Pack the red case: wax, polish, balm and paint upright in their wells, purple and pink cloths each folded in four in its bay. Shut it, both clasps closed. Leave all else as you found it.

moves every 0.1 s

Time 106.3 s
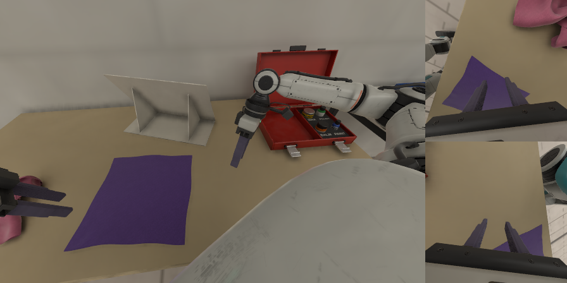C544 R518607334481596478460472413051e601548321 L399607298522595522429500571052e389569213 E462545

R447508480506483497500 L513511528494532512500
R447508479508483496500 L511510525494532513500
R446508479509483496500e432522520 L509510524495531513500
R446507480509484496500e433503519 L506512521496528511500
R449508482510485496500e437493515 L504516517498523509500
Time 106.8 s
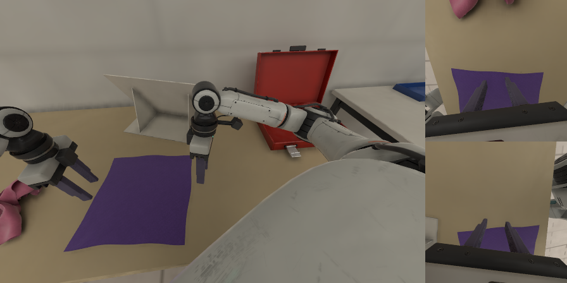C544 R491611324493599487486486402051e564564334 L404612311508600502478500597052e400560238 E462545

R457512485509488497500e446495507 L503520510500514506500
R468516488507492498500e460496502 L502522505500507504500
R481521492504495499500e479499500 L501520502
R492523497 L500516501
R498519499 L500511500
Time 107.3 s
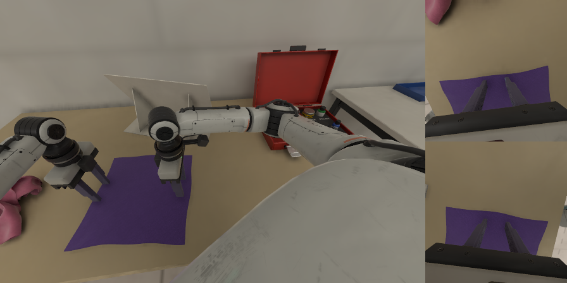C544 R473621317501600500503500400051e545563336 L405624315500600499497501600052e404562241 E462545

R500514499 L500506500
R501509500
R500506500 L500503500
hold
hold
hold
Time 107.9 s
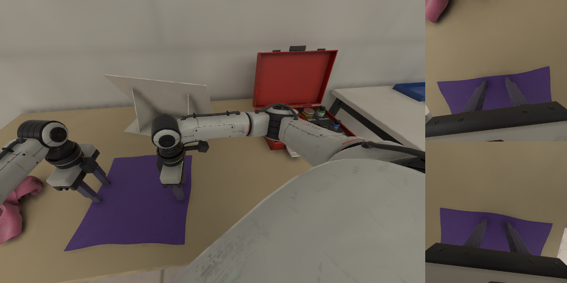C544 R473625317500600500503500400051e546565335 L405625316500600500497500600052e404563241 E462545

R500503501500500500490 L500503500500500499490
R501503501500500500490 L499503500500500499490
R500503501500500500490 L500503500500500500490
hold
R500503500500500500490
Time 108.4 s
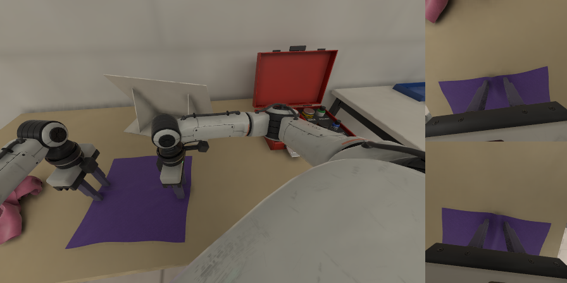C544 R473625318500600500503500400042e546565335 L405625316500600500497500600042e404563241 E462545

R500503500500500500490 L500503499500500500490
R500503500500500500490 L500503499500500500490
L500503500499500499490
R500503500500500500490
R500503501500500500490 L499503500500499500490
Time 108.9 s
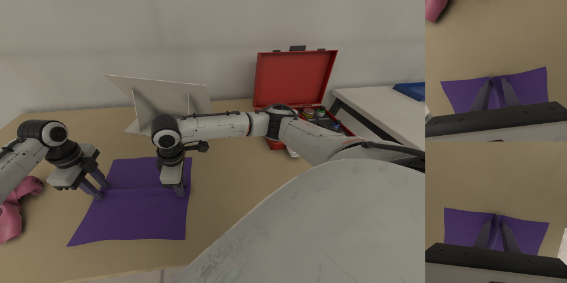C544 R473625317500600500503500400023e546565335 L405625316500600500497500600025e404562241 E462545

R500503501500500500490 L499503499500499500490
R500503500500500500490 L500503499500500500490
R500503500500500500490 L500503499500500500490
R501503500500500500493 L499503499499500500493
R501503501500500500495 L499503500499500499493
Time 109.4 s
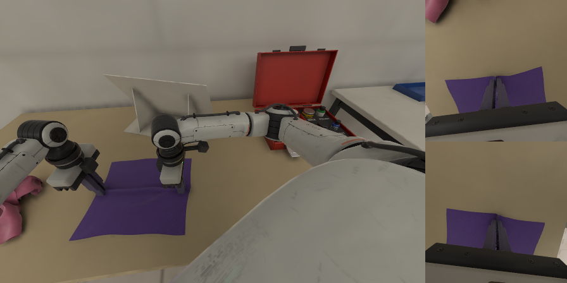C544 R473625317500600500503500400003e546565335 L405625316500600500497500600004e404563241 E462545

hold
hold
hold
R500502501 L500502500
R500501501 L500501500
R500499500 L500499500
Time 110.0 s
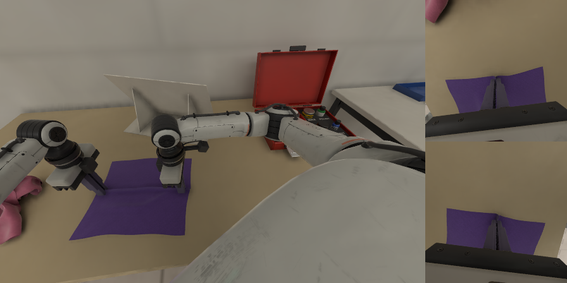C544 R473625317500600500503500400003e546565335 L405625316500600500497500600004e404563241 E462545

R500495500 L499495500
R500487501 L499487501500500500495
R500479502 L500479502
R500470503 L501470504
R500463505e496477507 L500463506
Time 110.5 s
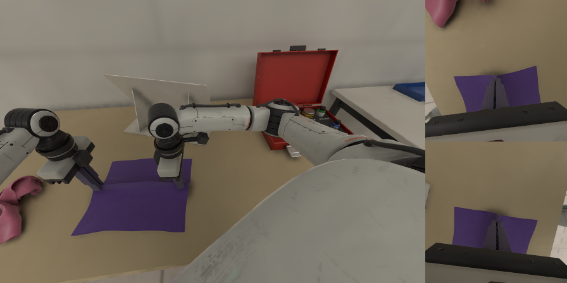C544 R473618318500600500503500400003e545561336 L405618316500600500497500600002e403558242 E462545

R500460507e498463510 L500460507
R500459509e498459509 L500459508
R500460512e499461506 L499460512
R500462515e502468504 L500462516
R500465518 L500465519
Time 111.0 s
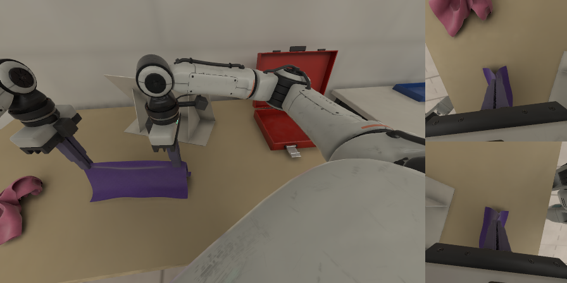C544 R473593324500600500503500400003e545542341 L405594322501600500497500600002e408544250 E462545

R500470519e502473501 L499469519e513482512
R499478515 L499477515
R499486510e500485500 L500488510e524474513
R500495505 L500495506e511484505
R500498502500501500500 L499498502
